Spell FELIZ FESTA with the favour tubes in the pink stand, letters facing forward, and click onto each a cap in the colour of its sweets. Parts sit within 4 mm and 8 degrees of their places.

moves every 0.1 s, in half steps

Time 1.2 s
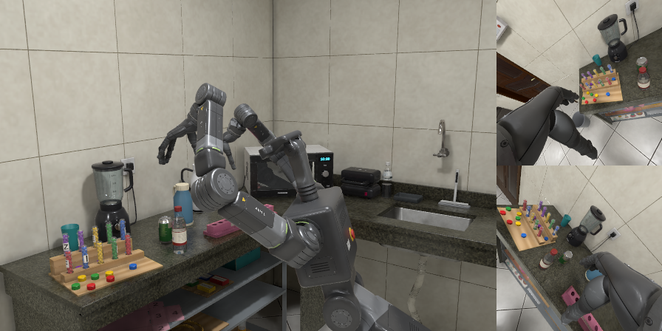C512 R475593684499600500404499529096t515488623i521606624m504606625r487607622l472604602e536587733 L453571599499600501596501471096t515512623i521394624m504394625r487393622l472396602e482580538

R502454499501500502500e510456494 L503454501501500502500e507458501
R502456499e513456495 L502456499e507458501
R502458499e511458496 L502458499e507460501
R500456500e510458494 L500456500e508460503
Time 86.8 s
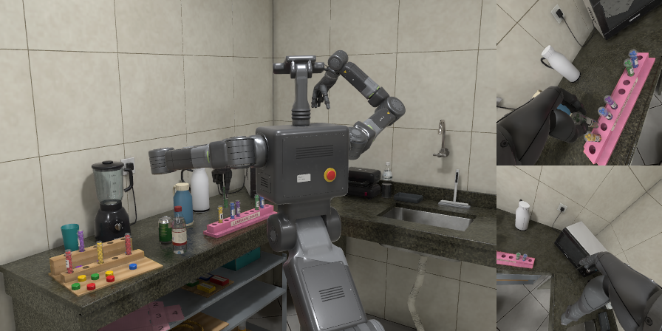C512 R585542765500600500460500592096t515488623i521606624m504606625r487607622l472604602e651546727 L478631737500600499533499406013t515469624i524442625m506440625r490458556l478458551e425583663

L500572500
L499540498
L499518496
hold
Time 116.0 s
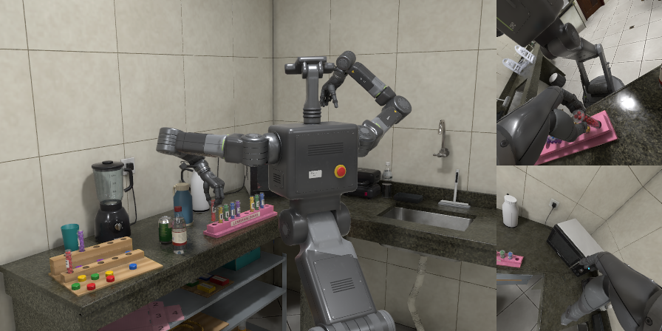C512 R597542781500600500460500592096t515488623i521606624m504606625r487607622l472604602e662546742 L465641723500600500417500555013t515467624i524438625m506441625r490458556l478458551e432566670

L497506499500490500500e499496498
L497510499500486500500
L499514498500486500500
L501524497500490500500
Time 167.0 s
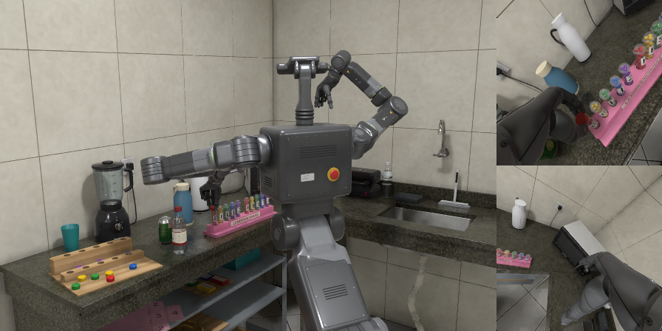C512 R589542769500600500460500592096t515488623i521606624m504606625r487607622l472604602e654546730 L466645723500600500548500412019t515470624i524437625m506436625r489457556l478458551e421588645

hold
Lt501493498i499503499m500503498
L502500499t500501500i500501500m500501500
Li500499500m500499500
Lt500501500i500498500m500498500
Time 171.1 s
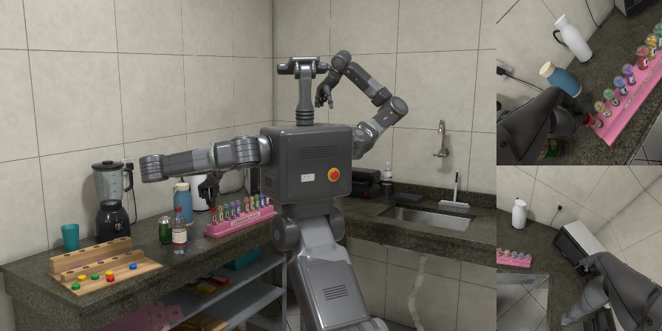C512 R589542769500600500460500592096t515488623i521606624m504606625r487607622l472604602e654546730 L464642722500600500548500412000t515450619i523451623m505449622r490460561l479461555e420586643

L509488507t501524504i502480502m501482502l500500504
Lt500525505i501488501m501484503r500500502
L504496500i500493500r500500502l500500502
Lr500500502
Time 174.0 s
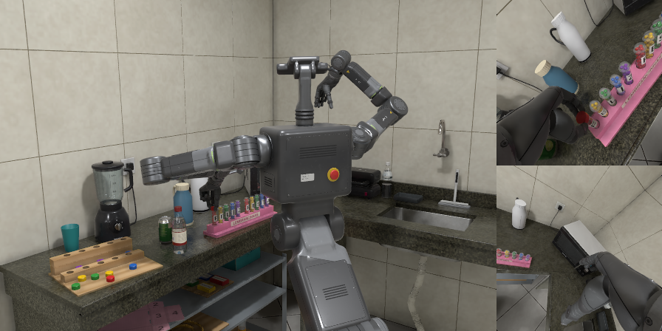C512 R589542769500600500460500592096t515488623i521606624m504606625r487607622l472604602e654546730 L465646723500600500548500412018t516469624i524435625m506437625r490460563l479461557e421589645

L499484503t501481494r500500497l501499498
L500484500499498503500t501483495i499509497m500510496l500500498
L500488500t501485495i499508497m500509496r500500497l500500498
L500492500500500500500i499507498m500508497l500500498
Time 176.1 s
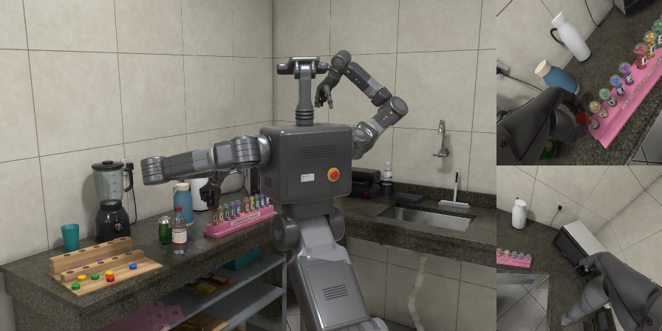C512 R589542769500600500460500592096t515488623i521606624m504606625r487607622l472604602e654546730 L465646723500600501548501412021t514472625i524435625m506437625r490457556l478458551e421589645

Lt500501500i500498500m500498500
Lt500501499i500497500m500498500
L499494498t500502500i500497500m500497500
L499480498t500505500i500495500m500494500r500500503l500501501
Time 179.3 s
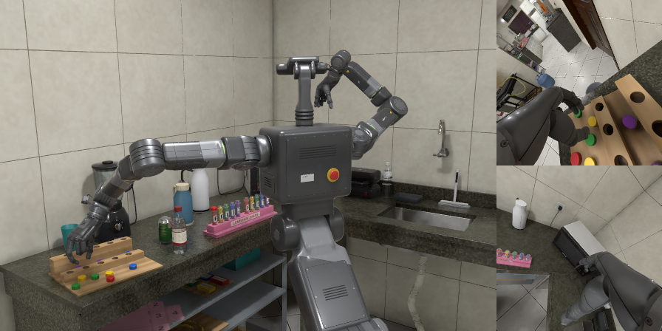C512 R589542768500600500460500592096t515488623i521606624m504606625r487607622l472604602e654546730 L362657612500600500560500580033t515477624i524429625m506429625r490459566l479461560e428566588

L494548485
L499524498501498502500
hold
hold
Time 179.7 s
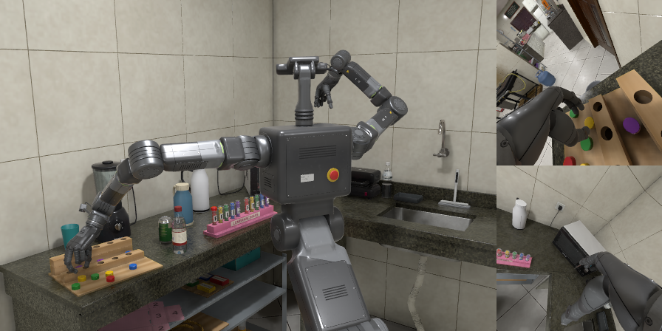C512 R589542768500600500460500592096t515488623i521606624m504606625r487607622l472604602e654546730 L361662611500600500558500581033t515477624i524429625m506429625r490459566l479461560e426568590

hold
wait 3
L502496506
hold
hold
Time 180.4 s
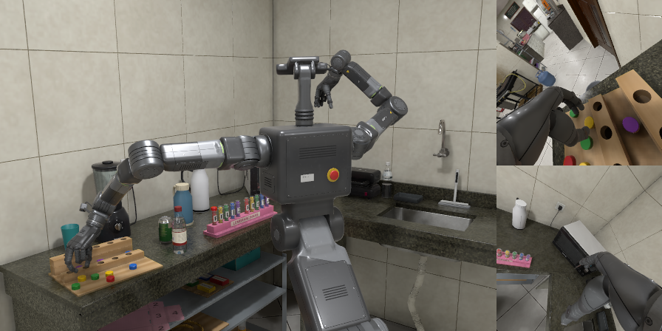C512 R589542768500600500460500592096t515488623i521606624m504606625r487607622l472604602e654546730 L361662611500600500558500581033t515477624i524429625m506429625r490459566l479461560e426568590

hold
L503510503
L503522503499500498500
L503530501
L503532501
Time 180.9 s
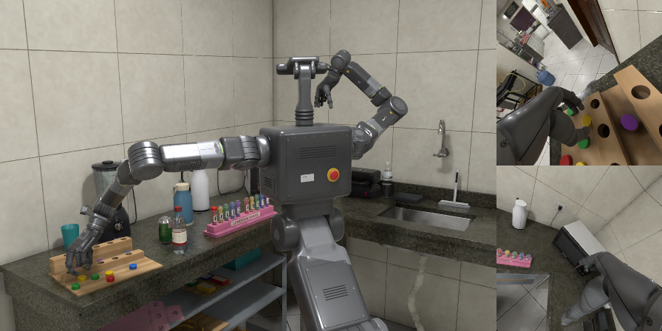C512 R589542768500600500460500592096t515488623i521606624m504606625r487607622l472604602e654546730 L362666611501600500559500581033t515477624i524429625m506429625r490459566l479461560e425570593

L503530501
L501524502
L500512500
hold
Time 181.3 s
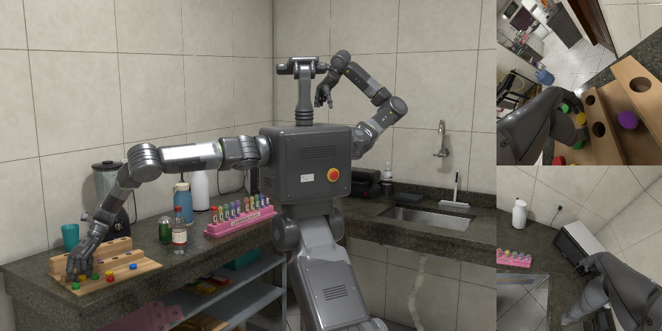C512 R589542768500600500460500592096t515488623i521606624m504606625r487607622l472604602e654546730 L362671611501600500559500581033t515477624i524429625m506429625r490459566l479461560e424572595

hold
Lt500498500i500501500m500503500
Lt500496500i500507500m500505500
Lt500496500i500509500m500505500
Lt500496500i500504500m500505500
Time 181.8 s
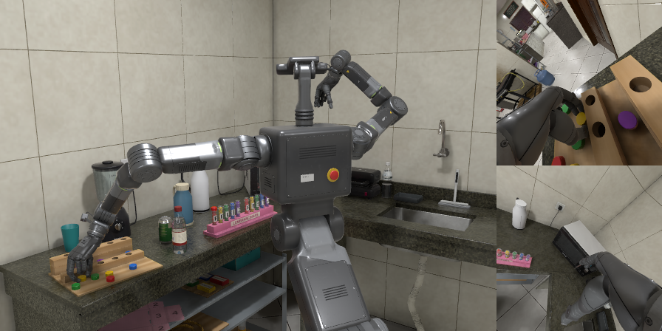C512 R589542768500600500460500592096t515488623i521606624m504606625r487607622l472604602e654546730 L362671611501600500559500581025t515474624i524435625m506433625r490459566l479461560e424572595

Lt500496500i500503500m500504500
L503498501t500496499m500502499
Lt501487496i499507498m500506497r500500497l500499498
Lt502478492i498511496m500510495l501500497
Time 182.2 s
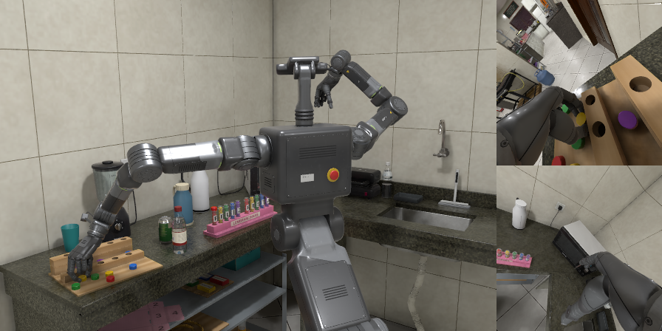C512 R589542768500600500460500592096t515488623i521606624m504606625r487607622l472604602e654546730 L362671611501600500559500581021t515472624i524436625m506436625r490459566l479461559e424572595

L501496502t502479493r500500497l501500497
L501482502501500502500i498511497m500511496r500500497l501500497
L501462502t502480494i498512497r500500497
L503442501r500500497l500500498
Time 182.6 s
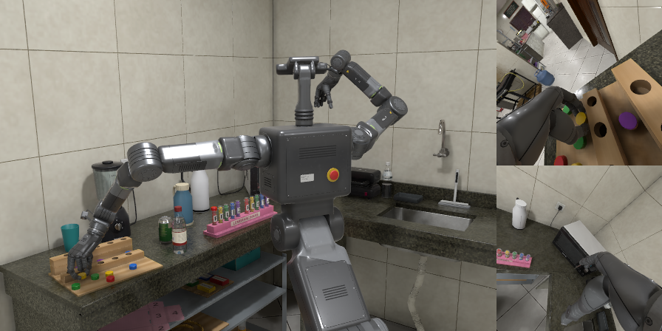C512 R589542768500600500460500592096t515488623i521606624m504606625r487607622l472604602e654546730 L362668611500600500559500581019t515471624i524437625m507437625r490460562l479461555e425570593

L506426504i498511496m499510496r500500497l500500498e520480459
L512406514500506500500t502482495i498509497m499509497l500500498e527482450
L523390525500512500500t502484495i499508497m499507497r500499497l500499498e531478449
L537386539500518500500t502485496l500499498
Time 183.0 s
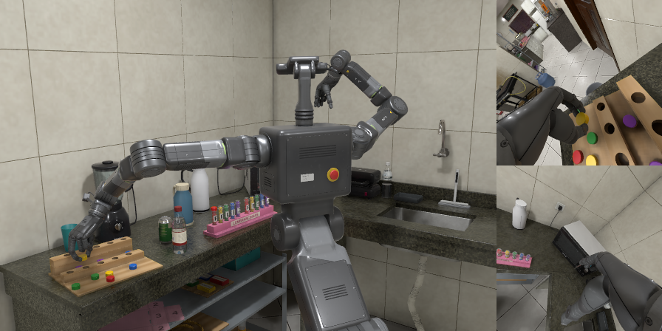C512 R589542768500600500460500592096t515488623i521606624m504606625r487607622l472604602e654546730 L363654613500600500560500580019t515471624i524437625m506437625r490460559l479461553e430566584

L549392553500524500500t502486496i499507498m500506498
L562406568500532500500r499499499l500499499
L571420579499538498500
L578434587499542498500l500499499
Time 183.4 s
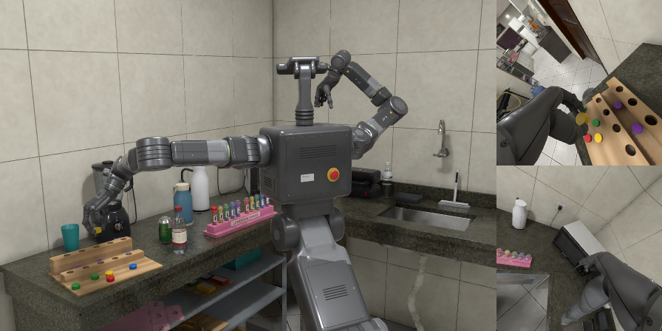C512 R589542768500600500460500592096t515488623i521606624m504606625r487607622l472604602e654546730 L374633624499600500574500567019t515471624i524437625m506437625r490458557l478459551e435562577

L580448591499542498500t502487497r500499499
L584460596500544500500e495508504
L587468599500546500500e487514516
L589476598499546498500
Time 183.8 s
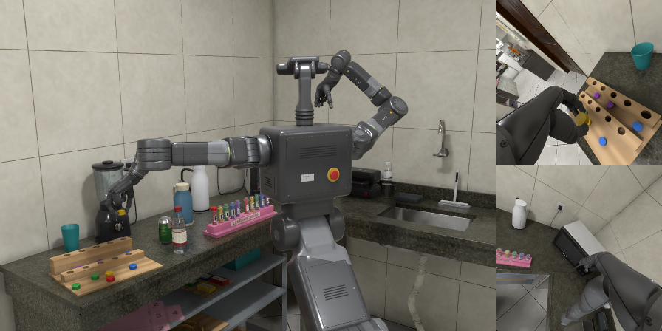C512 R589542768500600500460500592096t515488623i521606624m504606625r487607622l472604602e654546730 L392622644499600500592501539019t515471624i524437625m506437625r490458556l478458551e435563578

L588482596499546498500m500506498r500499500
L589488598499548498500t501488497
L589492598500548500500m500505498
L587494599502546499500
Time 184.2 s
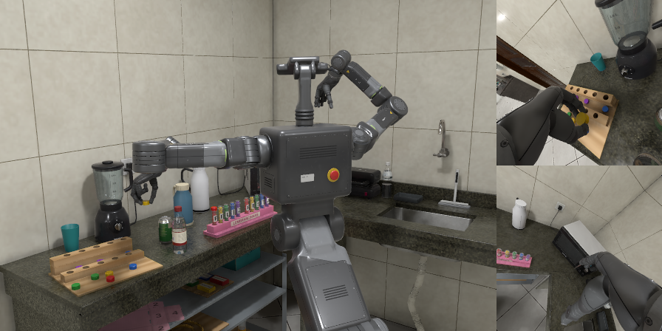C512 R589542768500600500460500592096t515488623i521606624m504606625r487607622l472604602e654546730 L410620663499600500600501507019t515471624i524437625m506437625r490457556l478458551e429566587

L587498599501546497500i499506498
L588500596499546498500
L588502596500546500500t501489497
L588504596500546500500e470530603
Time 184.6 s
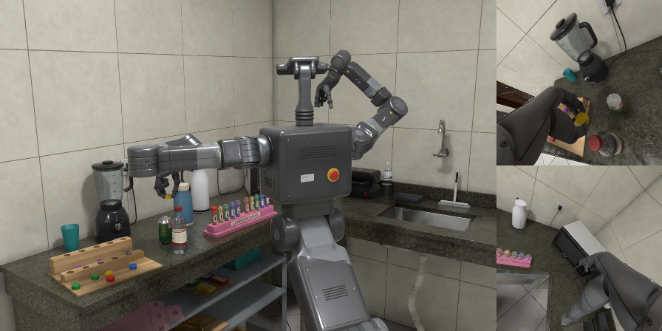C512 R589542768500600500460500592096t515488623i521606624m504606625r487607622l472604602e654546730 L428620683499600500597501475019t515471624i524437625m506437625r490457556l478458551e421572604

L589506598500548500500e477528608
L589506598500548500500t501488496i499507498
L588510596501546497500
L586512595501546497500
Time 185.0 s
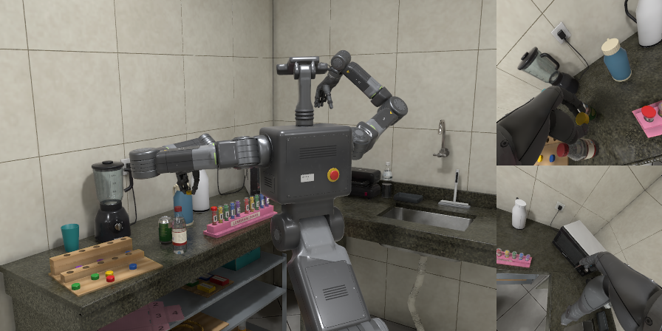C512 R589542769500600500460500592096t515488623i521606624m504606625r487607622l472604602e654546730 L446621702499600500584500445019t515471624i524437625m506437625r490457556l478458551e418578626

L586518595500546500500t502485496i498508497m500507497
L587524594500546500500t502484495i498509497e515526602
L584532591502544499500t502483495m500508497e523524594
L573542579502538499500t502482495
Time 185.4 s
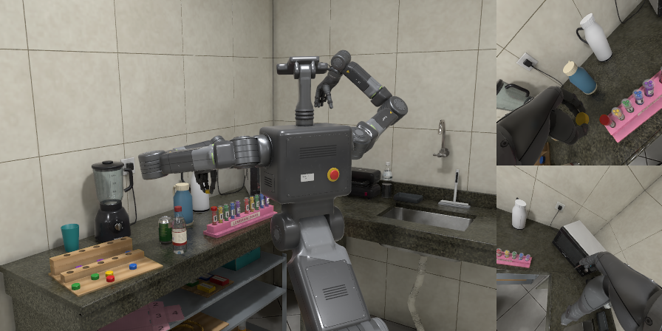C512 R589542769500600500460500592096t515488623i521606624m504606625r487607622l472604602e654546730 L463626721500600499562500422019t515471624i524437625m506437625r490457556l478458551e421584648

L558552563502530499500i498509497
L536550537502520499500
L517542517502510499500
L503524503
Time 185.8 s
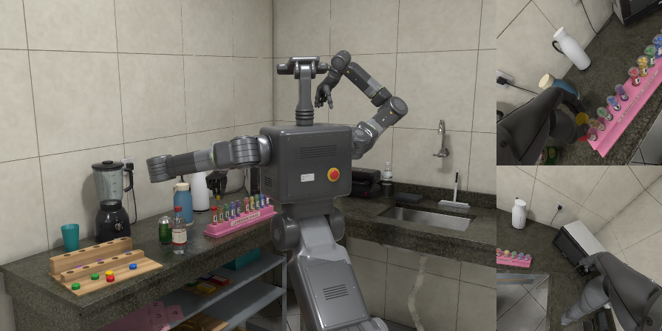C512 R589542769500600500460500592096t515488623i521606624m504606625r487607622l472604602e654546730 L472635730499600500549500413019t515471624i523437625m506437625r490457556l478458551e425589656

Lt502484495m500507497
hold
L499498498500500500500
hold
L499504498
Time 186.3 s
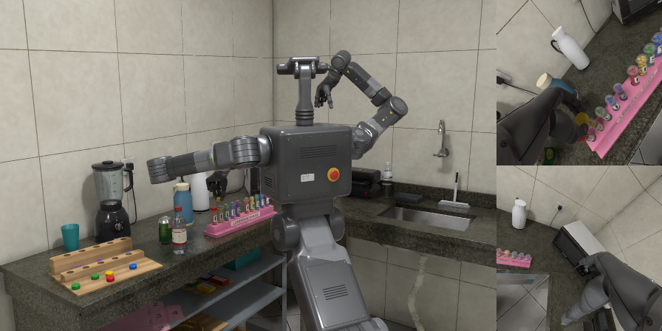C512 R589542769500600500460500592096t515488623i521606624m504606625r487607622l472604602e654546730 L472637731500600500549500413019t515471624i523437625m506437625r490457556l478458551e425590656

L500516496
L501526493
L501526493
L499522498
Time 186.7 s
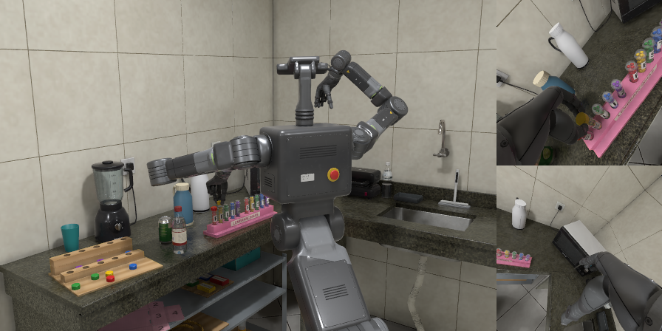C512 R589542769500600500460500592096t515488623i521606624m504606625r487607622l472604602e654546730 L472641730500600500549500413019t515471624i523437625m506437625r490457556l478459551e425592655

L499520498
L499516498
hold
hold
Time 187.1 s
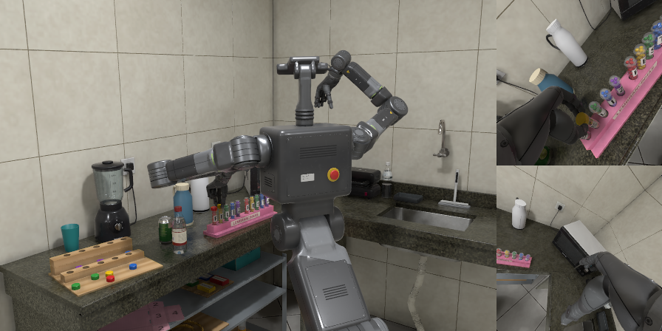C512 R589542769500600500460500592096t515488623i521606624m504606625r487607622l472604602e654546730 L472645730500600500549500413019t515471624i523437625m506437625r490457556l478458551e425594655

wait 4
L499498496
hold
L499500496
hold
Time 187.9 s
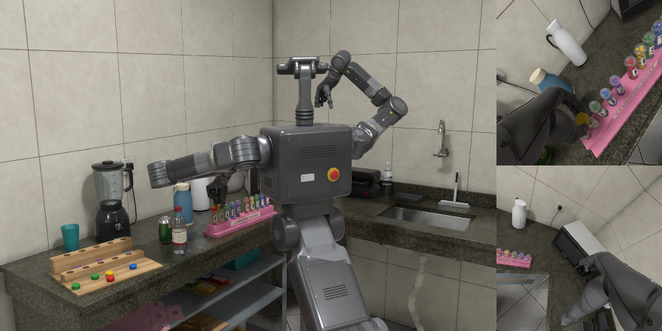C512 R589542769500600500460500592096t515488623i521606624m504606625r487607622l472604602e654546730 L472645730500600500549500413019t515471624i523437625m506437625r490457556l478459551e425594654

hold
L498500501t501487496i499507498m499505498
L499500503501500497500t501495499i500503499m500502499
Lt500501500i500499500m500499500
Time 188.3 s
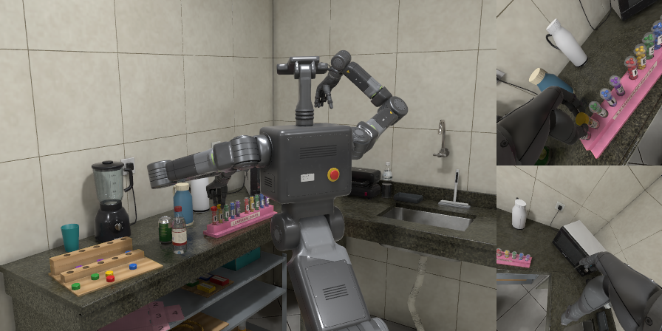C512 R589542769500600500460500592096t515488623i521606624m504606625r487607622l472604602e654546730 L472645730501600500549500413020t515472624i524437625m506436625r490457556l478458551e425594654

Lt500501500i500499500
Lt500501500i500498500m500498500
L499496498t500502500i500498500m500498500
L493482494t500502500i500497500m500497500e495484498
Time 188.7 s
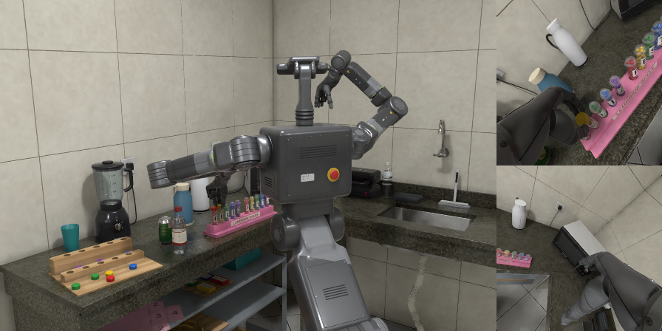C512 R589542769500600500460500592096t515488623i521606624m504606625r487607622l472604602e654546730 L472645730501600500549500413024t515474624i524434625m506434625r490457556l478458551e425594654

L486468493
L489472494m500498500r500502503l500501503
Li500499500r500501503
Li500499500m500499500r500502507l501502506
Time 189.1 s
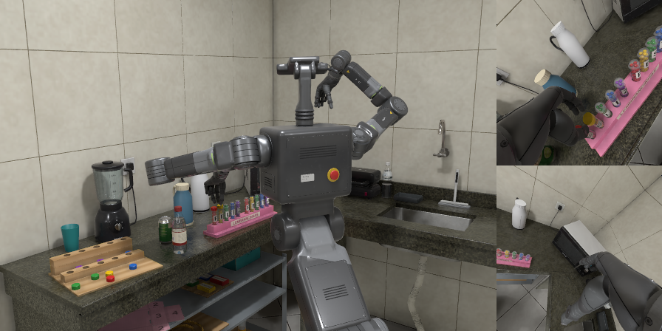C512 R589542769500600500460500592096t515488623i521606624m504606625r487607622l472604602e654546730 L470641729501600500549500413028t515475624i524432625m506432625r490458559l478460553e424591653

Lr500500504l501501503
Lr500500504
Lt500496500i500504500m500505500r500501504l500500504
hold
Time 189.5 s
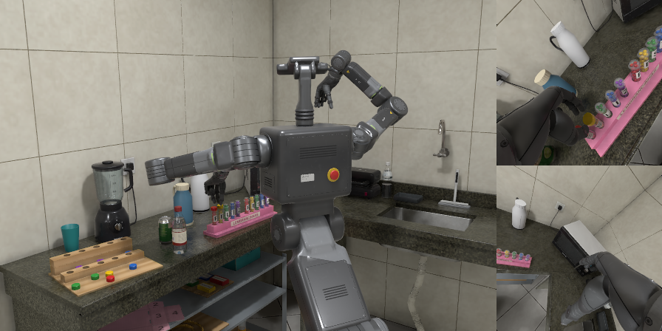C512 R589542769500600500460500592096t515488623i521606624m504606625r487607622l472604602e654546730 L470641729501600500549500413025t515473624i524434625m506434625r490459565l479461558e424591653

Lt500496500i500504500m500505500
Lt500497500i500504500m500505500
Lt500497500i500504500m500505500
Lt500497500i500504500m500505500
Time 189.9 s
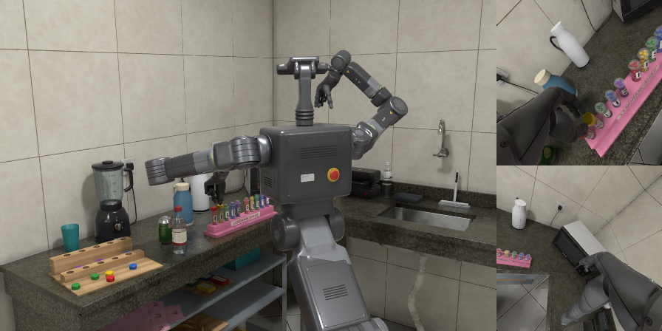C512 R589542769500600500460500592096t515488623i521606624m504606625r487607622l472604602e654546730 L470641729501600500549500413015t515469624i524439625m506440625r490460566l478461560e424591653

Lt500497500i500504500m500505500
Lt500497500i500504500m500505500
Lt500497500i500504500m500505500
Lt500496500i500504500m500505500
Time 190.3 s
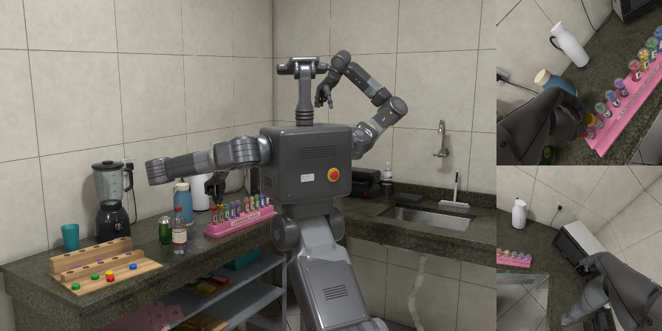C512 R589542769500600500460500592096t515488623i521606624m504606625r487607622l472604602e654546730 L470641729501600500549500413006t515466624i524443625m506446625r490460566l478461560e424591653

Lt500496500i500504500m500504500
Lt500496500i500505500
Lt500496500i500505500
Lt500496500
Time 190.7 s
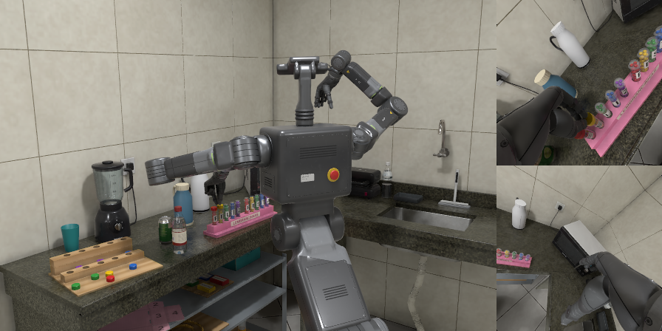C512 R589542769500600500460500592096t515488623i521606624m504606625r487607622l472604602e654546730 L470641729501600500549500413000t515461624i524449626m506449625r490460566l478461560e424591653

L499502498t500496500
L499508498499500503500t500498499i499502499m500502499
L499516498t501489496i498506498m499506497r500500498l501500498
L499520496t501486494i498507497m499507496r500500497l501500497
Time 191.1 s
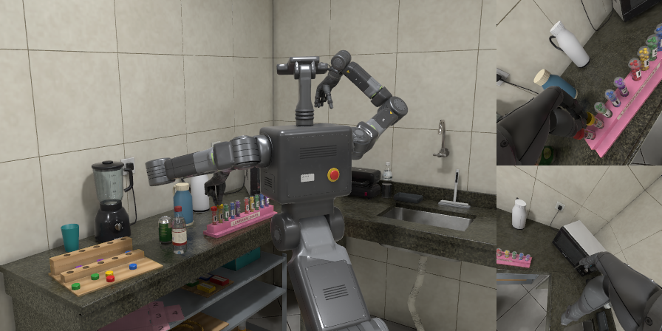C512 R589542769500600500460500592096t515488623i521606624m504606625r487607622l472604602e654546730 L470642729499600501549501413000t515459624i524451625m506451625r490460565l479461559e424591653

L499526492t503478490i497511495m499510494
L498532490t504472486i496514493m499513492r500500497l501500497
L499534492r500500497
L497534493r500500497l500500498
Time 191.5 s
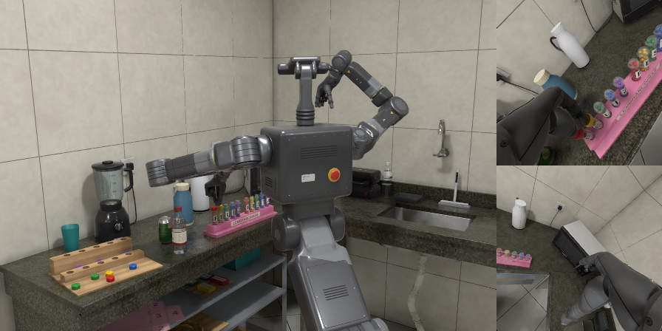C512 R590542768500600500460500592096t515488623i521606624m504606625r487607622l472604602e654546730 L471642729499600503549502413000t513456623i520452624m506452624r490460561l479461555e424592652

Lm499512493r500500497l500500498
Ll500500498
Lr500499497l500499498
L496530491r500500498l500500498
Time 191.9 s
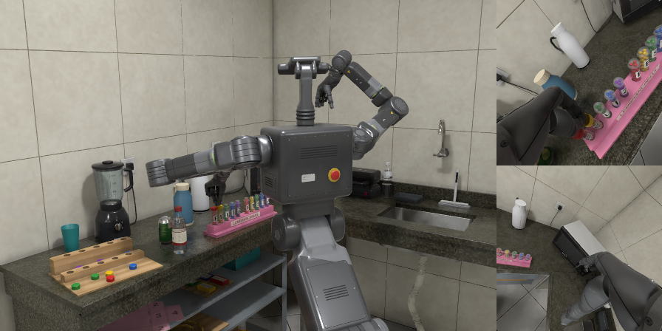C512 R590542768500600500460500592096t515488623i521606624m504606625r487607622l472604602e654546730 L470642729500600503549502413000t513456623i520452624m505452624r491460558l479460553e424592652

L496512495t505485493i501507497m500504496r500500501l500500501
L497496499t503504500i502491501m501490500r500500504l500500503
L504492505t502518501i503479501m501479502r500500504l500501503
L509490507t501520502i502484501m501484501r499499505l500501505
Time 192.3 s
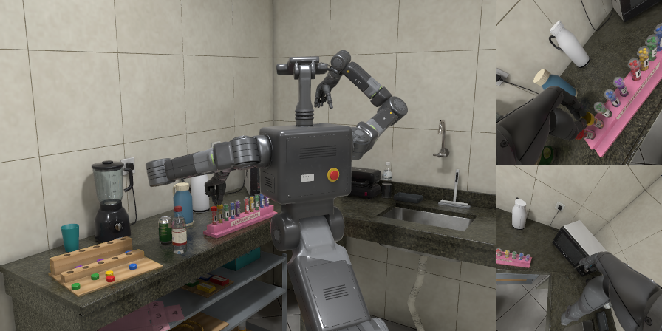C512 R589542769500600500460500592096t515488623i521606624m504606625r487607622l472604602e654546730 L471641730500600500549500413012t515466623i523439625m506438625r491460562l478461556e424592653

L509494505t500516502i501487500m500488501r499499504
L504496500m500495500l500499503
Li500497500r500500502l501500501
hold
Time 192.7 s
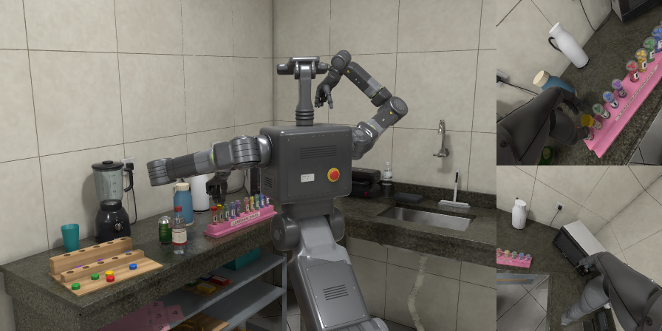C512 R589542769500600500460500592096t515488623i521606624m504606625r487607622l472604602e654546730 L472641730500600500549500413031t515477625i524430625m506430625r490459566l479461559e425592655

hold
L499510498
L501518497
L501522497
L499516498
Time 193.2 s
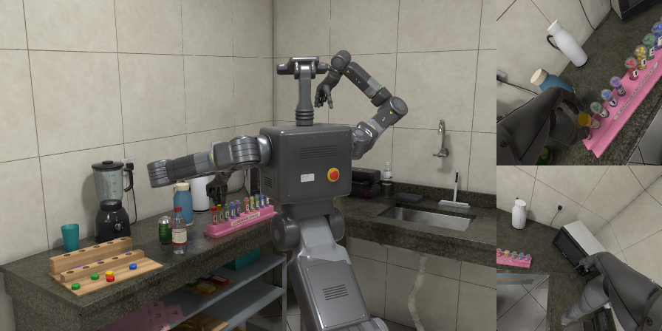C512 R589542769500600500460500592096t515488623i521606624m504606625r487607622l472604602e654546730 L472644730500600500549500413032t515477625i524430626m506430625r490460566l479461559e425593655

L499510498
hold
hold
hold
Lt500493500i500506500m500505500
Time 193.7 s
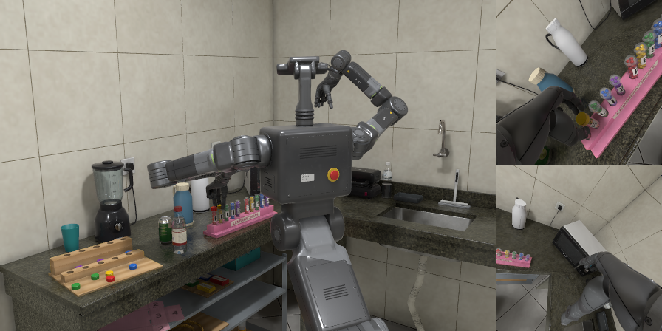C512 R589542769500600500460500592096t515488623i521606624m504606625r487607622l472604602e654546730 L472645730500600500549500413031t515477625i524430626m506430625r490460566l479461559e425594654

hold
Lt500494500i500506500m500505500
Lt500498500i500502500m500501500
Lt501490497i499505498m500503498r500500499l500500499
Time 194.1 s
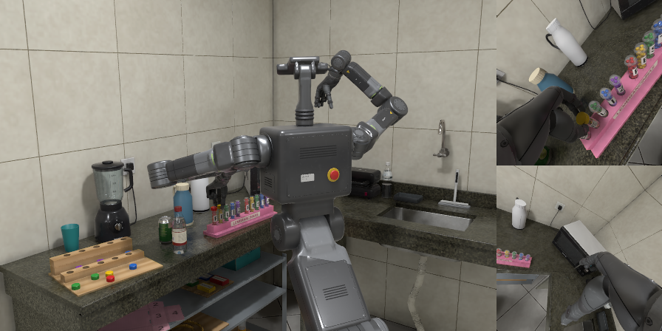C512 R589542769500600500460500592096t515488623i521606624m504606625r487607622l472604602e654546730 L472645730500600500549500413022t515472625i524435626m506435625r490460566l479461559e425594654

Lt502481494i498509497m500507497r500500497l500500497
L500496500l501500497
L498490501501500497500i499510497m499508497r500500497e497488499
L498486501r500500497l501499497
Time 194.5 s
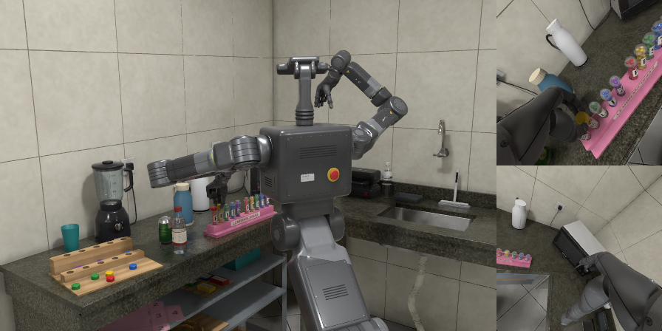C512 R589542769500600500460500592096t515488623i521606624m504606625r487607622l472604602e654546730 L472644730500600500549500413019t515469624i524435625m506436624r490460562l479461556e425593654

L497486499
L499488498m500507498r500500497l500500498
Lr500499497l500500498
Lt502485495m500506498l500500498
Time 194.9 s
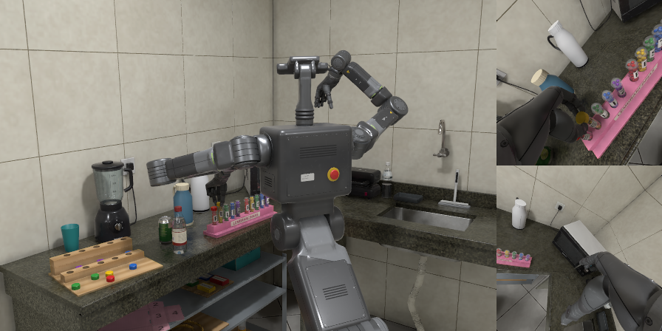C512 R589542769500600500460500592096t515488623i521606624m504606625r487607622l472604602e654546730 L472643730501600500549500413019t515469624i524435625m506436625r490459559l479460553e425592654

Lr500499498l500499498
Lt501486496r500499498
Ll500499499
L501506497
L501514497t502486496i498509498r499499499l500499499
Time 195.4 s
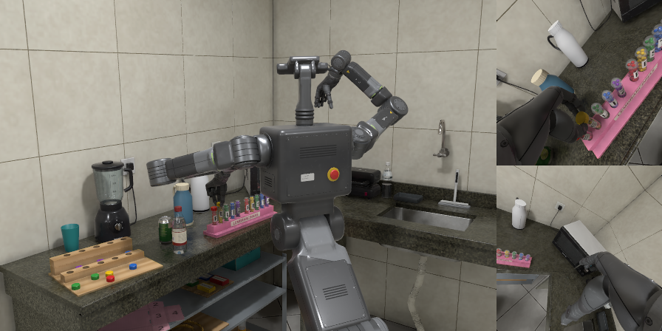C512 R589542769500600500460500592096t515488623i521606624m504606625r487607622l472604602e654546730 L472643730501600500549500413019t514470624i524436625m506436625r490458557l478459551e425592654

L501512497
L501504497501500502500m500505498
Lt502487496
Li499508497
